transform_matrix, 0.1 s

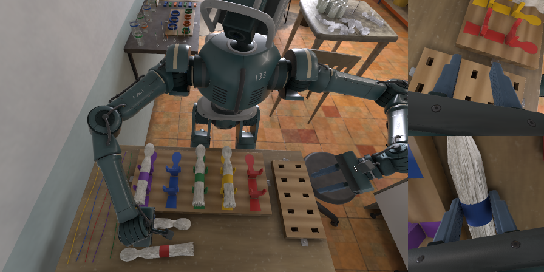R 511 -292 -5, -27 -1 -96, 96 2 -27, 35. L 411 249 177, 6 -70 -71, -100 -9 0, 39. Base. Camera 655 -118 771, -56 0 -83, -3 100 2
right matrix: -0.022 0.964 -0.266 0.511 1.000 0.020 -0.009 -0.292 -0.004 -0.266 -0.964 -0.005; gripper: 0.035
left matrix: 0.067 -0.996 0.064 0.411 -0.710 -0.093 -0.698 0.249 0.701 0.002 -0.713 0.177; gripper: 0.039
base: 0.000 0.000 0.000

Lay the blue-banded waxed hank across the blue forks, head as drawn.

right matrix: -0.022 0.964 -0.266 0.511 1.000 0.020 -0.009 -0.293 -0.003 -0.266 -0.964 -0.005; gripper: 0.000
